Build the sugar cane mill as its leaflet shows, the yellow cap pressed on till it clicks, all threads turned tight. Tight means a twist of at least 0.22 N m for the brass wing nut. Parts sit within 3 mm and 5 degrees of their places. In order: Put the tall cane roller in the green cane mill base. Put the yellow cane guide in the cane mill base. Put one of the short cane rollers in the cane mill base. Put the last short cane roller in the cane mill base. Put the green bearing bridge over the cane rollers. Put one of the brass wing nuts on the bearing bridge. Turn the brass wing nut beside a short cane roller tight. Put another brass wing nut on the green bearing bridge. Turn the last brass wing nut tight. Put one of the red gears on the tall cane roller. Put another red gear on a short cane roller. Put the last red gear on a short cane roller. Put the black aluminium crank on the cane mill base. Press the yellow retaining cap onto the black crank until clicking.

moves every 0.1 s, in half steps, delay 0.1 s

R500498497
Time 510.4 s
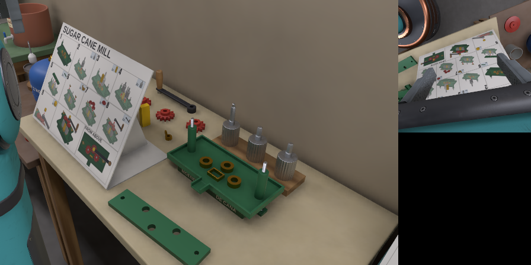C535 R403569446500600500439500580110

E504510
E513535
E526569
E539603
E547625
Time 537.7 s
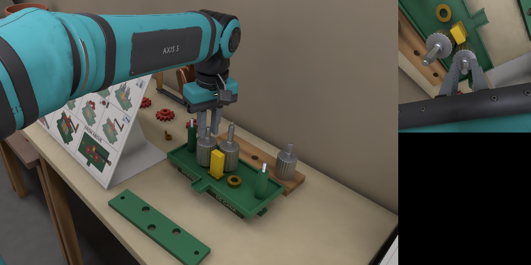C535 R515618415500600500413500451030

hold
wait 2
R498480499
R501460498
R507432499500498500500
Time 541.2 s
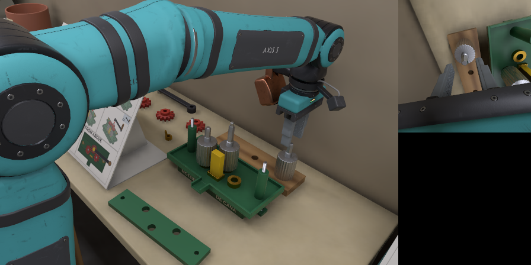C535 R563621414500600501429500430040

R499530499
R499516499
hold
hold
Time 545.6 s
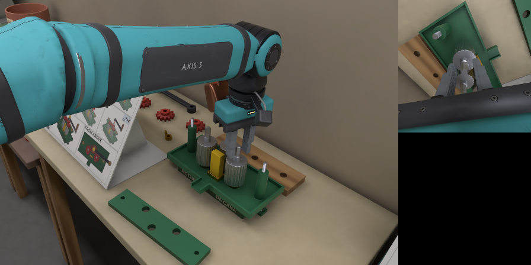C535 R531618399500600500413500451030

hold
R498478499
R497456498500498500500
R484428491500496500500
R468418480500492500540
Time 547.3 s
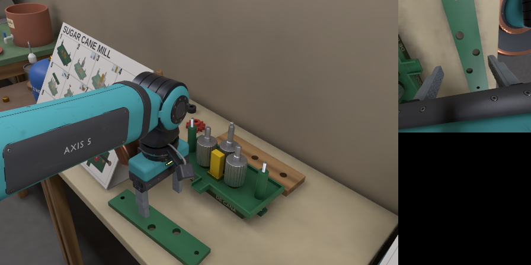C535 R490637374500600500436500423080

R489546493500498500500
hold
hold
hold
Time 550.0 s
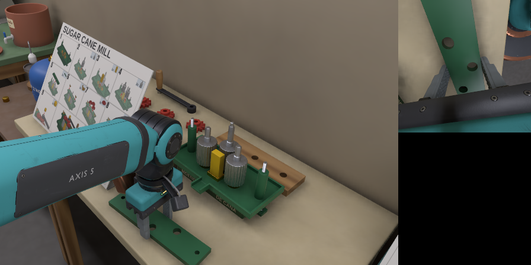C535 R489649374500600500436500423056

R482418484500542500500
R475424474500562500500
R470434470500576500500
R469448469500582500500
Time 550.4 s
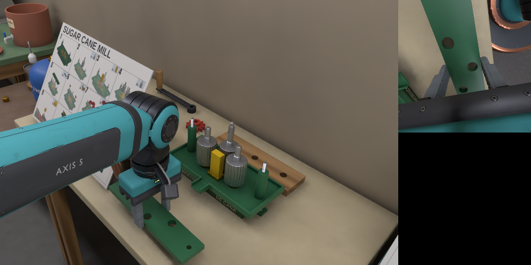C535 R486638371500600500420500440056

R470452473500586500500
R479454480500586500500
R489454490500586500500
R503456505500586500500
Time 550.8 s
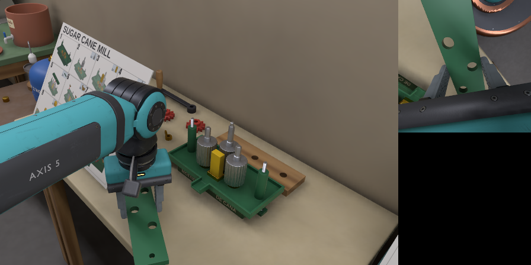C535 R482630367500600500401500483056

R514454516500586500500
R524454526500586500500
R528454528500586502500
R531454531500586500500
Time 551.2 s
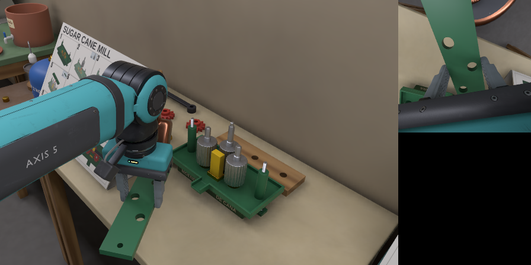C535 R484624370500600500405500531056

R532456532500586500500
R534454534500586500500
R534456534500586500500
R533454533500586500500
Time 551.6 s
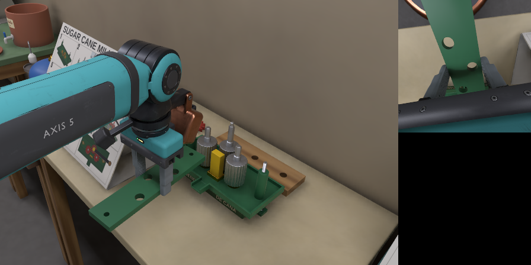C535 R489617375500600501430499572056

R532454533500584500500
R534454535500584500500
R540454540500586500500
R551456548500586500500
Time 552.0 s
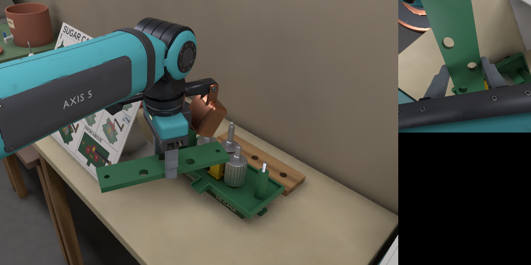C535 R495610380500600501471499596056

R560456559500586500500
R575456572498586500500
R587454585498586500500
R595454592500586500500
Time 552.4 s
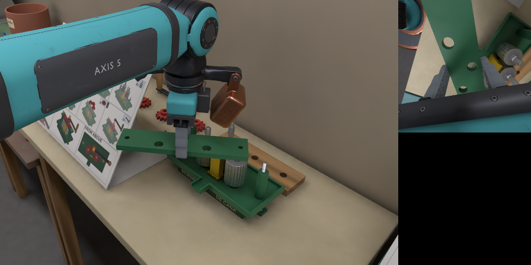C535 R505603390500600500519500598056

R597458594500584500500
R588478586500576500500
R574502574500564500500
R550526548500544500500
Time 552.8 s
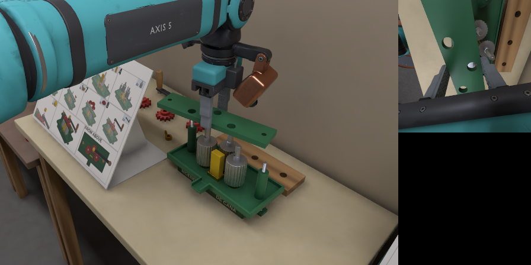C535 R520598405500600500561500579056

R526538525
R507530507
R500516500501502499500
hold
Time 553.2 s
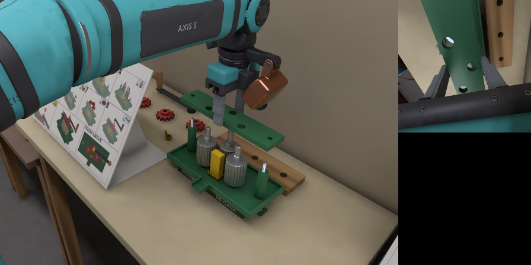C535 R525604410500600500572500570056

hold
hold
hold
R500506497
R499518496
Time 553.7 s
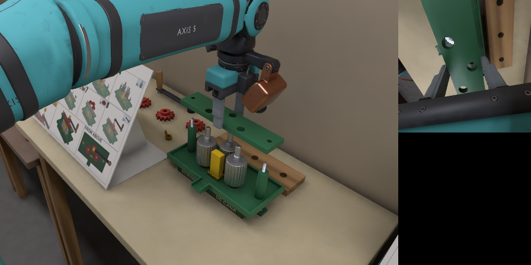C535 R525605410500600500572500570056

R499530496
R499538499
R499540499
R499542499
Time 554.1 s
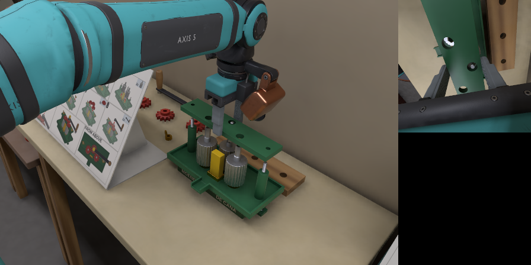C535 R525611409500600500572500570056

R499542499
R500542497
R499540499
R500536497
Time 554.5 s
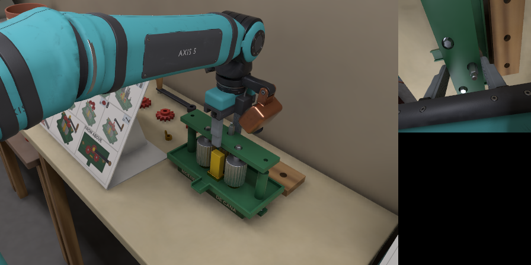C535 R525618409500600500572500570056

R499524499
hold
hold
hold
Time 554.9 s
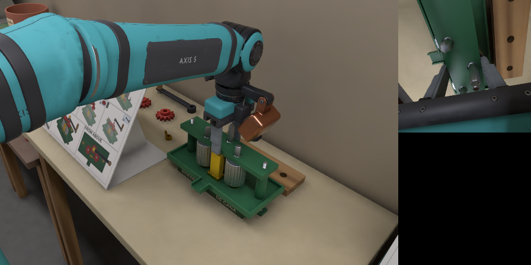C535 R525621409500600500572500570056

R499502499500500500512
hold
hold
hold
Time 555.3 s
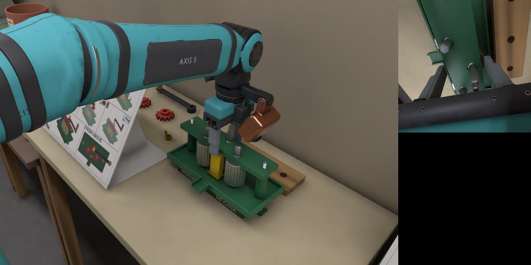C535 R525622409500600500572500570068

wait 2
R499476499
R499454499
R499420499
R499400499500498500500
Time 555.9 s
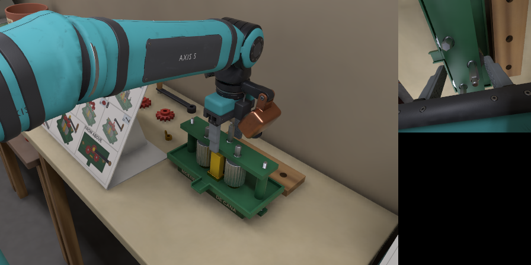C535 R525617409500600500572500570068

R497396506501484499500
R495408517499466496472
R490446530499444493500
R488484540496428490500
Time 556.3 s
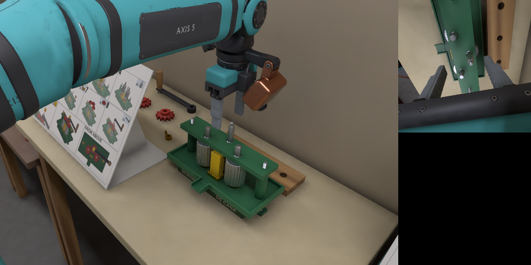C535 R524602412502600500561499579047

R487512545497418490500
R485524549498414489500
R485526549499412489500
R484526549503412489500
